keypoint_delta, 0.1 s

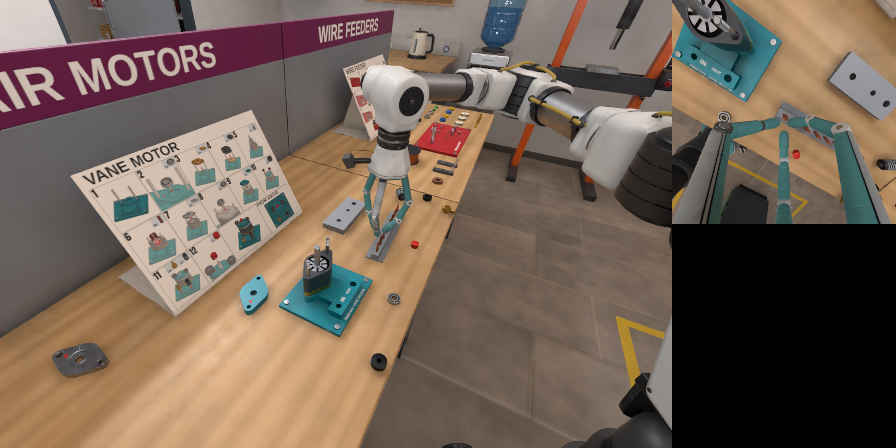R 115 438 560, 0 100 0, 41 0 91, 14, tips 0 -13 199, 11 7 199, -11 6 199. Base. Camera 1377, 2 61 79, 100 -4 0

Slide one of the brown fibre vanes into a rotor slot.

R500503500498500496502500504t500500500i500499500m500500500 B500500500
